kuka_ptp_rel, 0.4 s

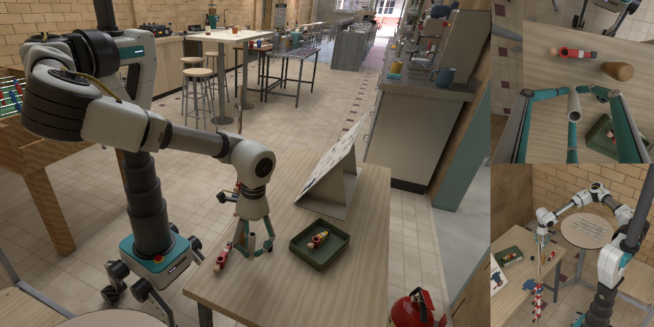R joints 92 27 -116 96 87 -65 -9, 594 -90 66, 1 0 -100, 20 98 0, 15, tips 0 -13 198, 13 7 198, -12 7 199. Torso joints 373. Base. Camera 871 -547 661, -48 72 -50, 83 56 2

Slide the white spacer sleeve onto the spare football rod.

PTP_REL {A1 8.11, A2 0.71, A3 3.37, A4 5.97, A5 6.46, A6 -5.79, A7 2.92}
GRIP(0.3)
SET_torso({t1 -2.5})
